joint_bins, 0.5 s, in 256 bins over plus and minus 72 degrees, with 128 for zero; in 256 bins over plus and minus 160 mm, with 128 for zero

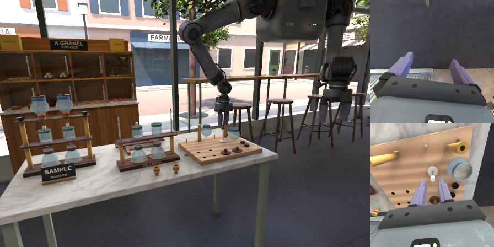R joints 1 74 -111 116 25 -41 66, -49 -350 859, 0 -1 -100, -23 97 0, 30. L joints 9 -7 -40 89 -1 -101 41, 389 -49 967, 0 0 -100, 0 100 0, 94. Torso joints 624. Base. Camera 1110 -818 1181, -95 20 -25, 21 98 -2

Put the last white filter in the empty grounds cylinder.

128 126 129 126 127 128 129 82 128 128 128 128 128 128 128 255 128 128 128 128
